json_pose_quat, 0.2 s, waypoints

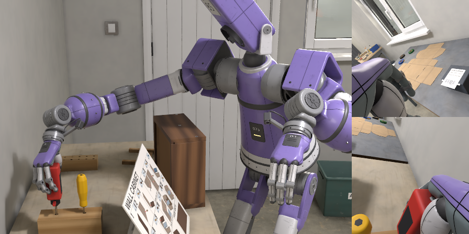R 596 -362 167, -4 27 -96, 96 27 4, 31, tips -6 22 120, 24 63 124, 6 74 126, -15 67 122. L 517 332 323, 25 7 -97, -93 -26 -26, 34, tips 15 -22 124, 21 -71 125, 4 -72 126, -13 -72 121. Base. Camera 1379 770 791, -73 -62 -29, -64 77 -1
{"right": {"position": [0.596, -0.362, 0.167], "rotation": [0.095, -0.598, -0.790, -0.096], "gripper": 0.031, "thumb": [-0.006, 0.022, 0.120], "index": [0.024, 0.063, 0.124], "middle": [0.006, 0.074, 0.126], "ring": [-0.015, 0.067, 0.122]}, "left": {"position": [0.517, 0.332, 0.323], "rotation": [0.103, -0.789, 0.601, -0.078], "gripper": 0.034, "thumb": [0.015, -0.022, 0.124], "index": [0.021, -0.071, 0.125], "middle": [0.004, -0.072, 0.126], "ring": [-0.013, -0.072, 0.121]}, "base": [0.000, 0.000, 0.000]}

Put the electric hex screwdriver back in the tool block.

{"right": {"position": [0.596, -0.362, 0.168], "rotation": [0.096, -0.592, -0.795, -0.092], "gripper": 0.017, "thumb": [0.008, 0.069, 0.101], "index": [0.020, 0.041, 0.114], "middle": [0.005, 0.054, 0.119], "ring": [-0.012, 0.059, 0.119]}, "left": {"position": [0.518, 0.332, 0.323], "rotation": [0.105, -0.788, 0.601, -0.082], "gripper": 0.035, "ring": [-0.013, -0.073, 0.122]}}
